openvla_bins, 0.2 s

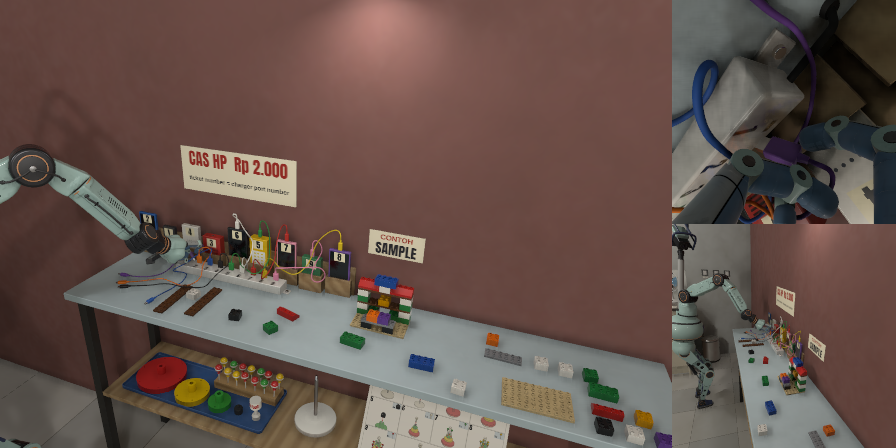R -500 109 1681, 35 26 90, 7 -96 25, 33, tips 0 29 102, 19 11 132, -19 12 133. Base. Camera 829, 4 -92 -39

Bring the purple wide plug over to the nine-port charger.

128 129 128 128 128 128 58 128 128 128 128 128 128 128 128 128 128 128 128
